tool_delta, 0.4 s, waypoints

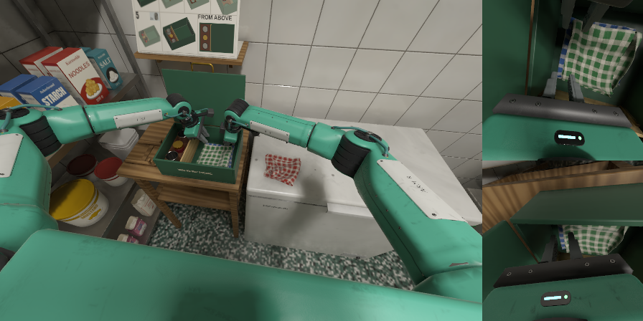R -60 570 557, -23 93 28, -10 26 -96, 22. L -159 568 575, 28 94 21, -12 25 -96, 22. Base. Head 9 52. Camera 655, 0 79 62, 100 0 0

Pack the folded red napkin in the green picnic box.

R497502481500500500523 L506503482500500500523 B500500500
